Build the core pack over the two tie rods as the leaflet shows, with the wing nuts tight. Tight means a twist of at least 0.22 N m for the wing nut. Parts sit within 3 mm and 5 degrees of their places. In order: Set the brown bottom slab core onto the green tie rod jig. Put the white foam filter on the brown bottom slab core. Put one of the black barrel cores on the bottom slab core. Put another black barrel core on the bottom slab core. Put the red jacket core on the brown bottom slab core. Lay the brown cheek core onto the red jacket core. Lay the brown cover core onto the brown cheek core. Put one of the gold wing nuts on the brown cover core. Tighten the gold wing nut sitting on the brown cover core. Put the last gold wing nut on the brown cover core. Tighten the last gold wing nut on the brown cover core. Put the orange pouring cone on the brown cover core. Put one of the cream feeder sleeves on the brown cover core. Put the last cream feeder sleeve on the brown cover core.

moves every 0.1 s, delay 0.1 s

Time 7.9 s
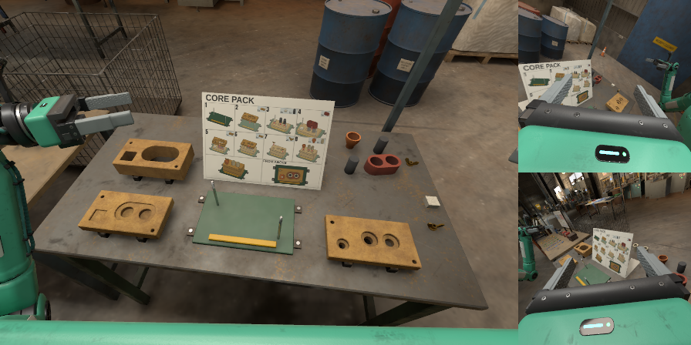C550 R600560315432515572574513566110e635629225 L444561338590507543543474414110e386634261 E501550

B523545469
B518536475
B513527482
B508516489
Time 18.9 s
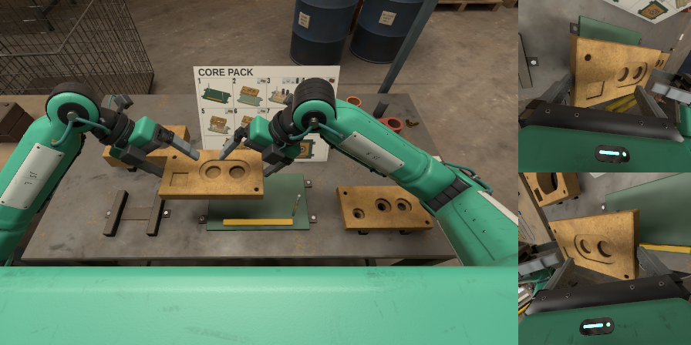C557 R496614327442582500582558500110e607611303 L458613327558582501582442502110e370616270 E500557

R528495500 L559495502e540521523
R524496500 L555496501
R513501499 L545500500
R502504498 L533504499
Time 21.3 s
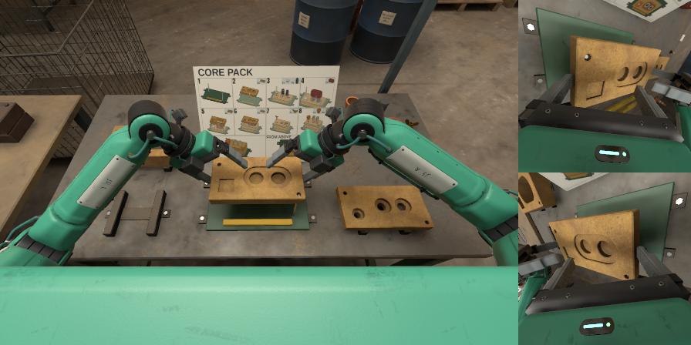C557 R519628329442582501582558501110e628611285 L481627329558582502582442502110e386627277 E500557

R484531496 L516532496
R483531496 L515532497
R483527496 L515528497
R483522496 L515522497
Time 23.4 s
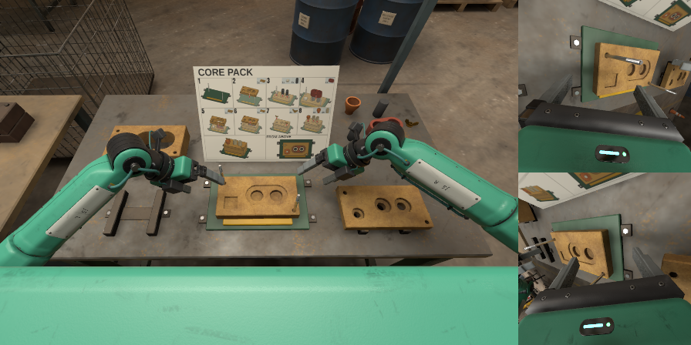C557 R542646339444582507583556504095e640608270 L462640329549585518587451493110e370622259 E500557

R547501523505501492500 L469486509513499513500
R549501521505502492495 L470485513513499513500
R550502519505502492500 L472485517512499513500
R550503518505502492496 L473484520512499513500
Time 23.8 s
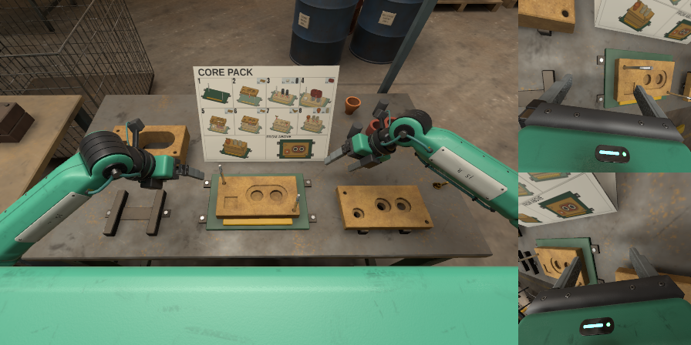C557 R564647349454588514589546506085e646600268 L449633333532588536595471486110e362614258 E500557

R550503516505502492500 L475484522512499512500
R551503513505502492497 L476486522512499512500
R551504510505502492500 L482489517509499510500
R552505509505502492497 L487491512507500507500
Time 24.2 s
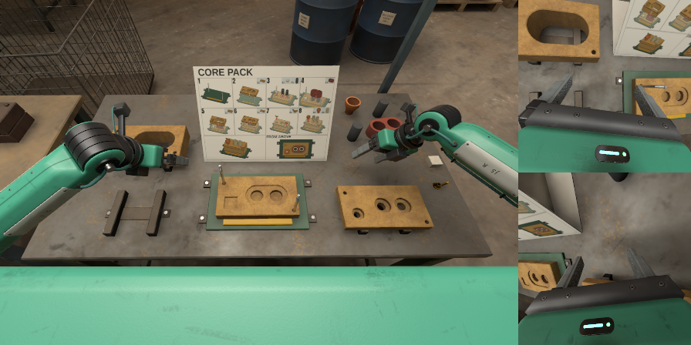C557 R586648356465591522594534507078e651593263 L438627342515584552598492484110e359608260 E500557

R552505508505502492500 L493495506
R552505507505502492497 L497498501501500501500
R552506505504502492500
R551506505504501492496
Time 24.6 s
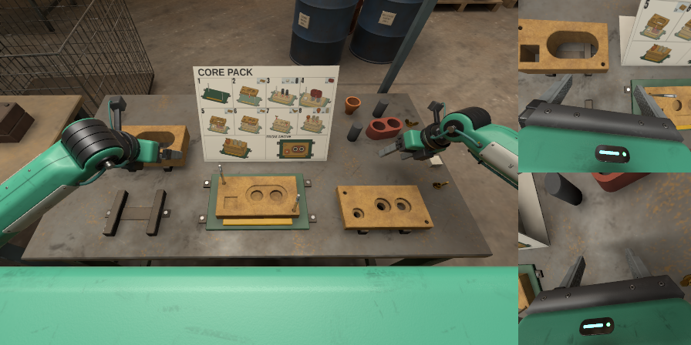C557 R610651360477593529597522506072e655587258 L434625346509582557599500484110e358607261 E500557

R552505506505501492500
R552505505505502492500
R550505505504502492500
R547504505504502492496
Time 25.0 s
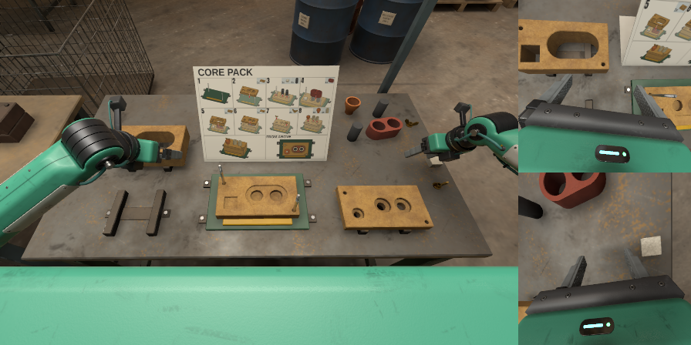C557 R633654363488593536599510505068e657583254 L434625346509582557599500484110e358607261 E500557

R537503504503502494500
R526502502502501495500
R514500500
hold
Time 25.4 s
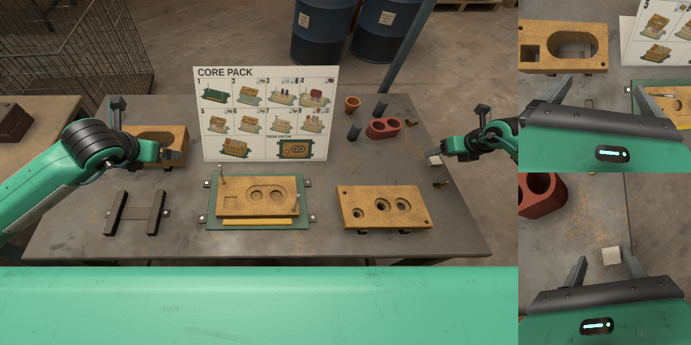C557 R650656365498592540600501503064e658582253 L434625346509582557599500484110e358607261 E500557

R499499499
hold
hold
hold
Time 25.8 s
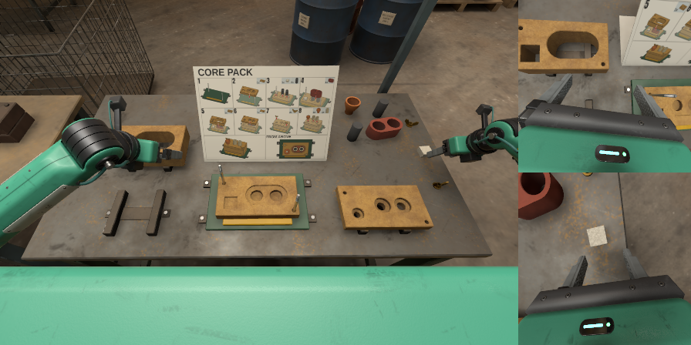C557 R651656365499592540600500503064e658582253 L434625346509582557599500484110e358607261 E500557

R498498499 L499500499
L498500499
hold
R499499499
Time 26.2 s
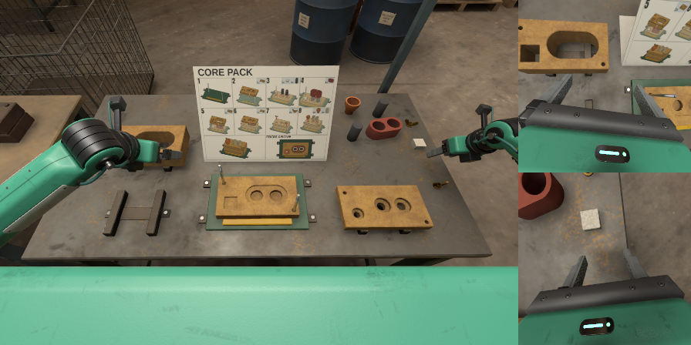C557 R651656365499592540600500503064e658582253 L434625346509582557599500484110e358607261 E500557

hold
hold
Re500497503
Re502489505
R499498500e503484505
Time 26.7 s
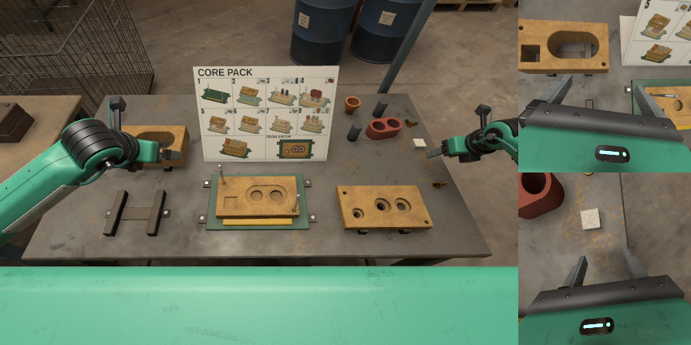C557 R650657365499592540600500503064e658582253 L434625346509582557599500484110e358607260 E500557

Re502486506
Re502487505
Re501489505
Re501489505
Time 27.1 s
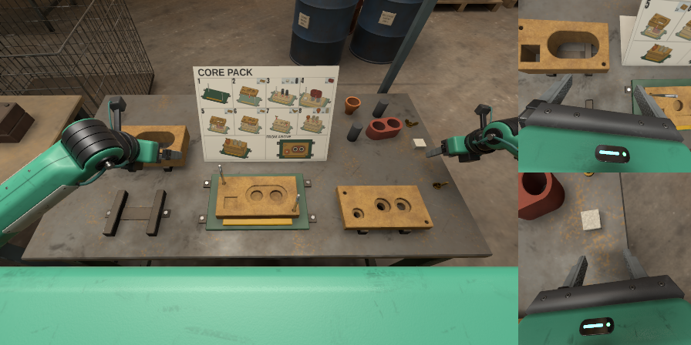C557 R651656365499592540600500503064e659574255 L434625346509582557599500484110e358607260 E500557

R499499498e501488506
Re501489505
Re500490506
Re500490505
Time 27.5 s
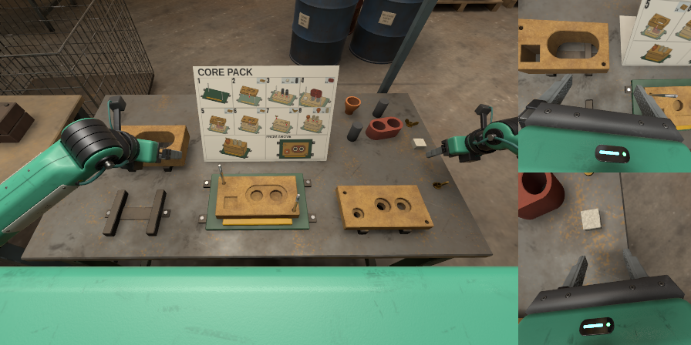C557 R650656365499592540600500503064e660569257 L434625346509582557599500484110e358607260 E500557

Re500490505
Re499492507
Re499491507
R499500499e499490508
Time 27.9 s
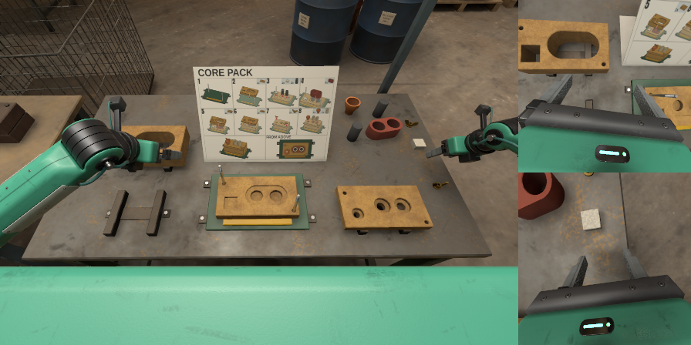C557 R650657365499592540600500503064e660566259 L434625346509582557599500484110e358607260 E500557

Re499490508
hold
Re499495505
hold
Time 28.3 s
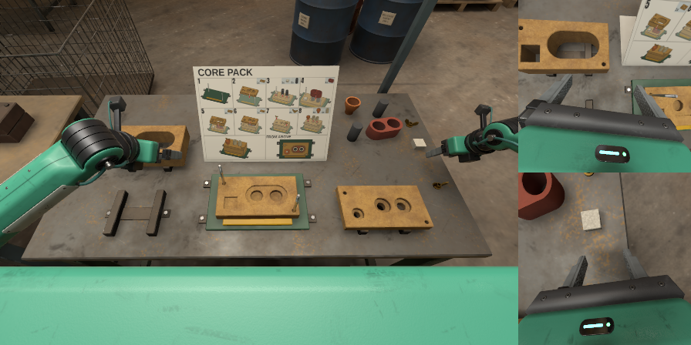C557 R651656365499592540600500503064e660561261 L434625346509582557599500484110e358607260 E500557

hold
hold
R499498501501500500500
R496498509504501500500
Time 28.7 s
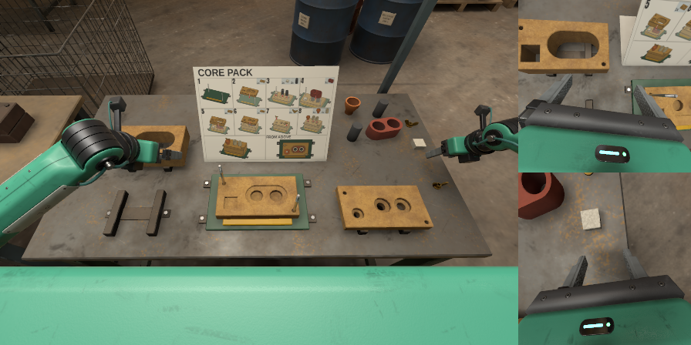C557 R651656365499592540600500503064e660560262 L434625346509582557599500484110e358607260 E500557

R493498520507501500500
R490498530510501500500
R489498535512502500500
R490498531511502500500
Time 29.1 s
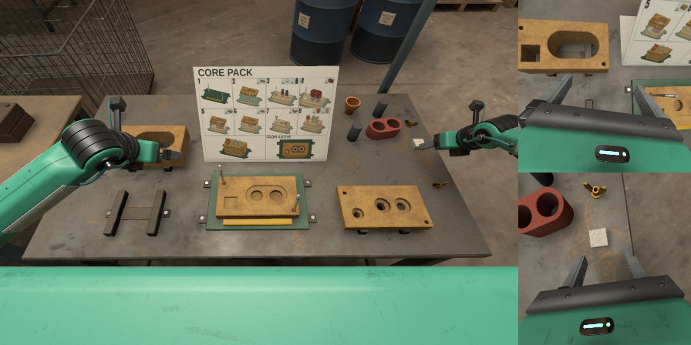C557 R647656376499586551600500502064e658562266 L434625346509582557599500484110e358607260 E500557

R493497522508501500500
R497497511505500500500
R498498502502500500500
hold
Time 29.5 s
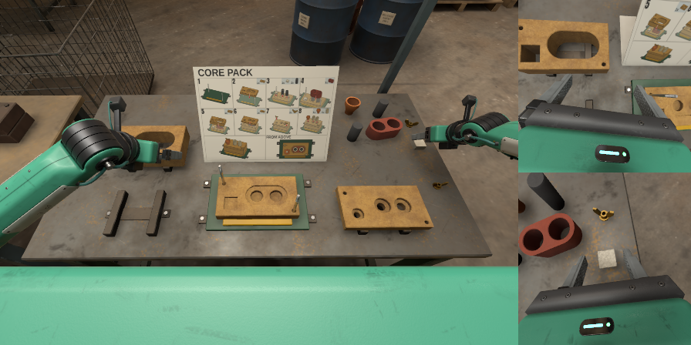C557 R645656384500581559600500500064e656564271 L434625346509582557599500484110e358607260 E500557

hold
R500508500500500500497
R500516500500500500490
R500517500
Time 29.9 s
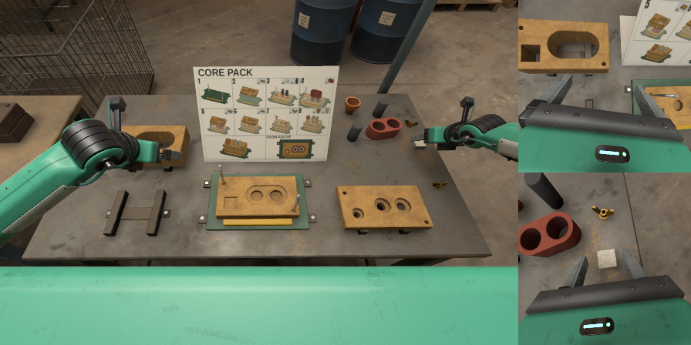C557 R645659384500581559600500500054e656565272 L434625346509582557599500484110e358607260 E500557

R500514499
R500507499
hold
R499498499
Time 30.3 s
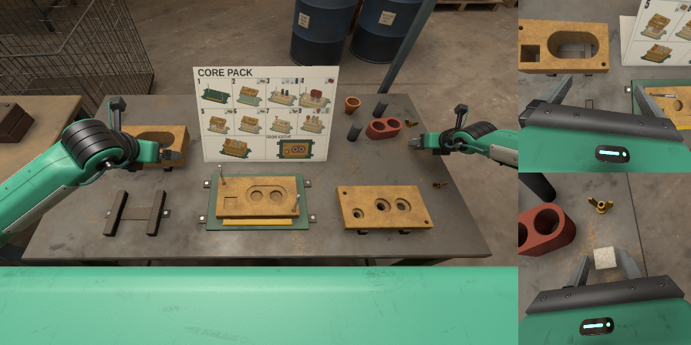C557 R646664384500581559600500500054e654568274 L434625346509582557599500484110e358607260 E500557

R499499499500500500478
R499499499
hold
hold
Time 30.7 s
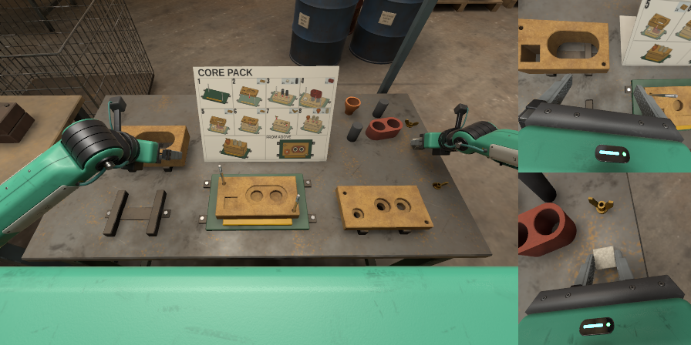C557 R645664384500581559600500500035e654568274 L434625346509582557599500484110e358607260 E500557

hold
R499498499501500500495
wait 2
R497488497e502493498
R491477495e504489495
